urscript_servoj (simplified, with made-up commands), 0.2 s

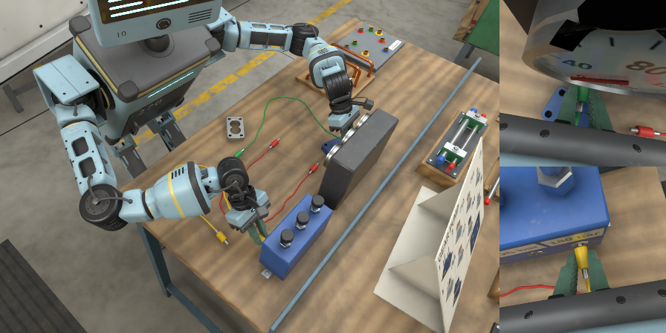R joints 110 25 -70 89 53 -87 55, 659 -118 58, 51 2 -86, 5 -100 0, 16. L joints 110 56 -72 97 64 -76 45, 638 342 57, 52 1 -86, 6 -100 2, 16. Torso joints 338. Base. Camera 899 -491 928, -38 48 -79, 73 69 6
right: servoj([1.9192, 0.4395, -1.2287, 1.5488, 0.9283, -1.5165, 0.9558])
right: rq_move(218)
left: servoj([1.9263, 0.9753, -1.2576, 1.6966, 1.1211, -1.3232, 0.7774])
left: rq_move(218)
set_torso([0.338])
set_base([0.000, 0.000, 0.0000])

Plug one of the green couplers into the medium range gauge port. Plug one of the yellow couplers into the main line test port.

right: servoj([1.9188, 0.4278, -1.2272, 1.4898, 0.8975, -1.4720, 0.9386])
right: rq_move(254)
left: servoj([1.9230, 0.9547, -1.2564, 1.6546, 1.0893, -1.2866, 0.7714])
left: rq_move(254)
